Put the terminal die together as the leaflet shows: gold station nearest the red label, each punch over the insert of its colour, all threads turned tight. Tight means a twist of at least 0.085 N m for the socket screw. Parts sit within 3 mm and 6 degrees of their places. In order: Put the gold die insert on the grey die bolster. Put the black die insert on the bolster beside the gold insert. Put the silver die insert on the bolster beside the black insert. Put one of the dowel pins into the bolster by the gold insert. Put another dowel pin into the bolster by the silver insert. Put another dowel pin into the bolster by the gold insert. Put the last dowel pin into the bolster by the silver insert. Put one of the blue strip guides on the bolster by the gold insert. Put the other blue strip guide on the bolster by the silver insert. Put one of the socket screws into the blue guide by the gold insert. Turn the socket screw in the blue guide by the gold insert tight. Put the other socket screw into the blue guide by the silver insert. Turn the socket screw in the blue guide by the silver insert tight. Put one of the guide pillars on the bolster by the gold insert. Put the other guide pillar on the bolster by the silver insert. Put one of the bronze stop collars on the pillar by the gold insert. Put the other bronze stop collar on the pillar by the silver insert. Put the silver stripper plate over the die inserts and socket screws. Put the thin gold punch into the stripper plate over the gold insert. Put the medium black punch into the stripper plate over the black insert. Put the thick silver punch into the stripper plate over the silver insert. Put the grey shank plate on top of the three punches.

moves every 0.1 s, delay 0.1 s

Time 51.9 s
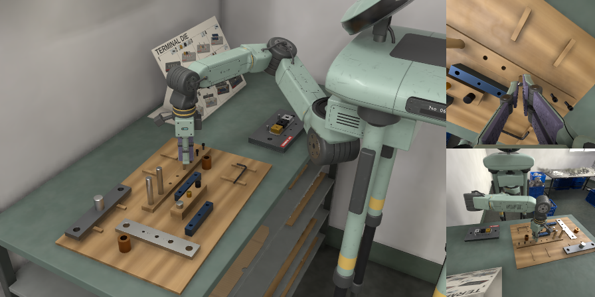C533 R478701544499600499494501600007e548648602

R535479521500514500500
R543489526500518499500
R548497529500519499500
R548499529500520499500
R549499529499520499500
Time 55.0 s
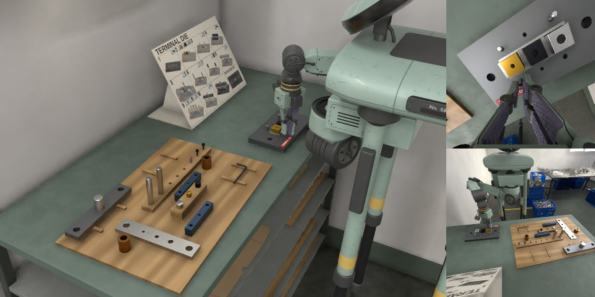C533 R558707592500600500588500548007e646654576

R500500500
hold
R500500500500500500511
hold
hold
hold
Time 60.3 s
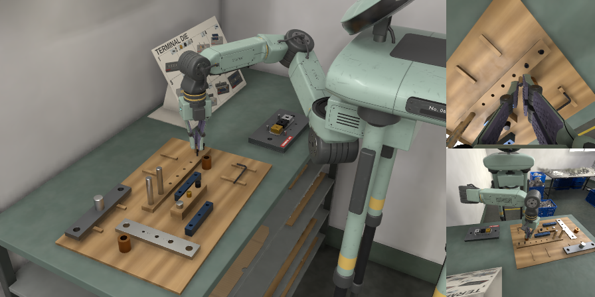C533 R486695555499600500594501533007e563642604

R547499532500495499500e556518509
R547500532500496499500
R547500532500495499500
R547500532500495499500e560509492
R548500532500495499500e561504485
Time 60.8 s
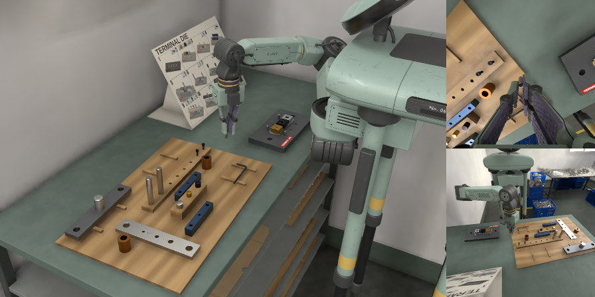C533 R511693572499600500591501541007e593650607

R549499532500495499500e562499478
R548499532500495499500e559495472
R546499532500496499500e556491467
R546499532500496499500e549498468
R547499532501495500500e543499466
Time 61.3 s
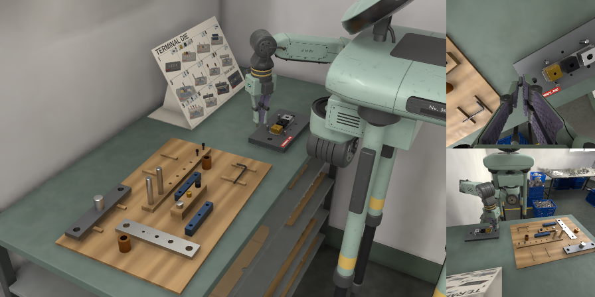C533 R536693589500600499587501549007e625650594

R547499532501495500500e539500466
R547499533501495499500e534495465
R545500531500495499500e528500470
R542502529500496499500e523500473
R529511520500497500500e515497479
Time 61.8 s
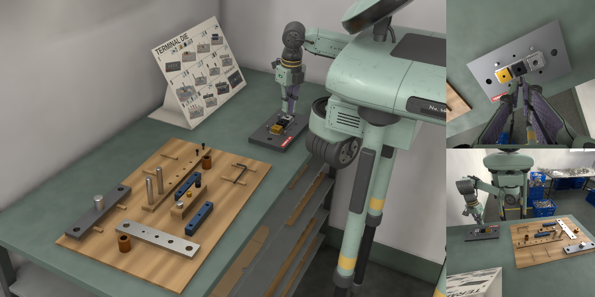C533 R561693605500600500583500556007e645650576

R515520511e509500488
R505523504501499499500
R501520501
R500512500
hold
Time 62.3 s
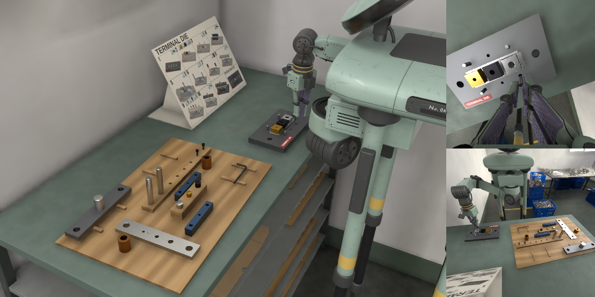C533 R570701611500600500581500559007e649651571

hold
R499500500
hold
R500502500
R500505499
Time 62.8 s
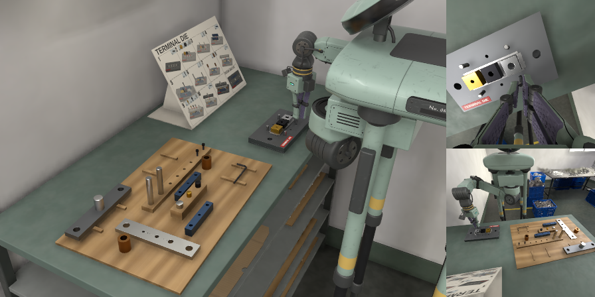C533 R569703611500600500581500559007e649652571

R500506499
R500507500
R500509500
R499511500
R499508500
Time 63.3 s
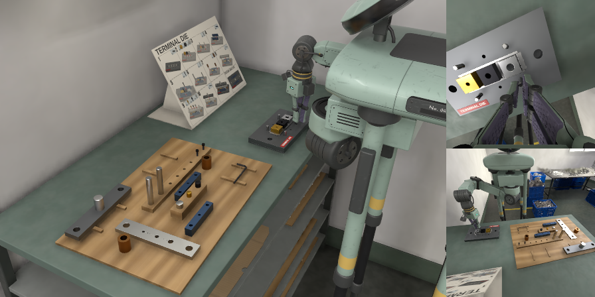C533 R569707611500600500581500559007e650654571

hold
hold
hold
R500500500499500500511
hold
hold
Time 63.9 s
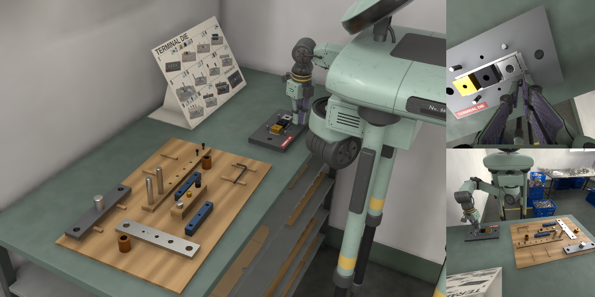C533 R569708611500600500581500559008e650654571

hold
R500492500
R499479499
R493471490501495500500
R484473476500488500500
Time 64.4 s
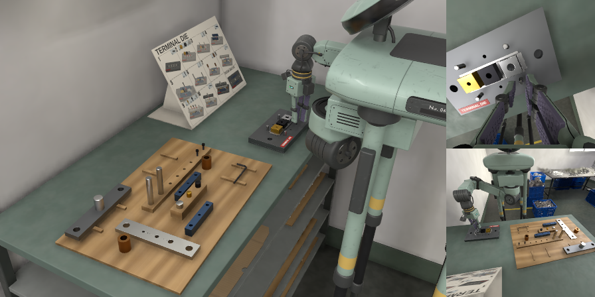C533 R569704611500600499581500559018e649653571

R477482465500483500500
R474492461500481500500
R473498458500480500500
R473500457499480500500
R473501459499480500500
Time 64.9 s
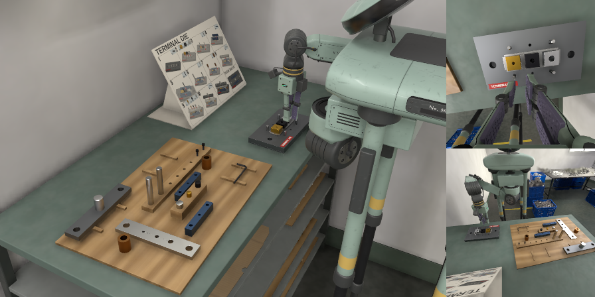C533 R558696594501600501561499580018e645648575

R473500459499480501500
R472500458499480501500
R473500458499480500500
R473500459499480500500
R472500458499480500500
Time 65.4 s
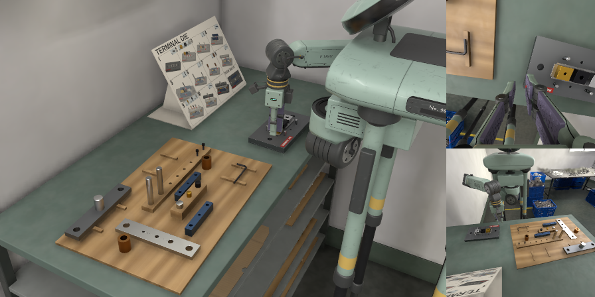C533 R544696572501600501528499596018e632644586

R472500458499480501500e447499531
R472500457499479501500e441502531
R472500458499480501500e435502527
R472500458499480500500e429501521
R472500458499480500500e423505517
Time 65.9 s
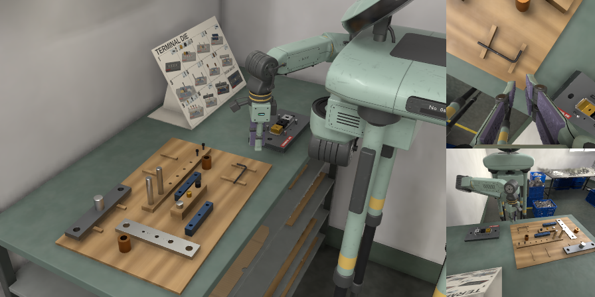C533 R529696550500600501492499600018e603640600

R472500458499480500500e422505509
R473499458499480500500e426501500
R473499459499480501500e426508495
R473500459500480501500e428505488
R473501459500481500500e437498482
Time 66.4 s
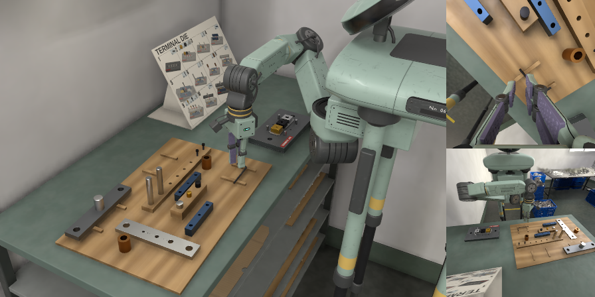C533 R514695528501600500456500590018e562642603

R473500458499481500500e444494475
R473499459499480501500e443506474
R473499458499479501500e440515471
R473500459499480501500e447513468
R474503460500481501500
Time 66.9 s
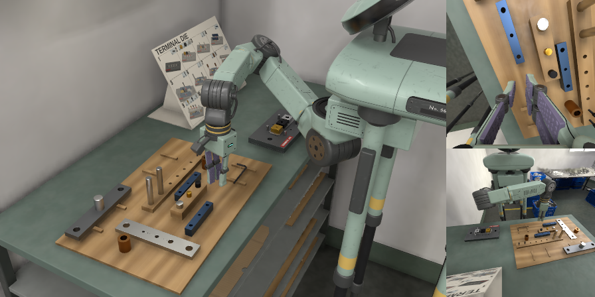C533 R500695506501600500427501568018e530644591

R475509462500482501500
R480516470499486501500
R488522483499492501500
R496519495
R500510500500499500500
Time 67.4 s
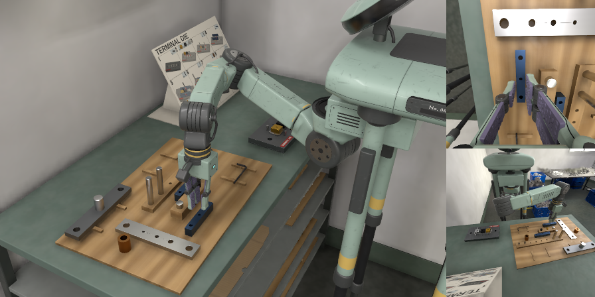C533 R489701489501600500411500546018e512648576

hold
hold
R500500500499500501512
hold
R500500500500500500500
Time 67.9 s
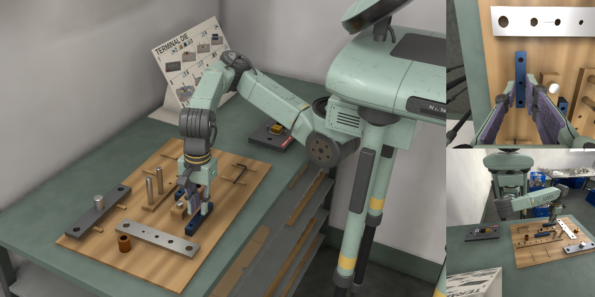C533 R489704489500600500410500545018e511649576

hold
hold
hold
hold
R500504501
R500508501
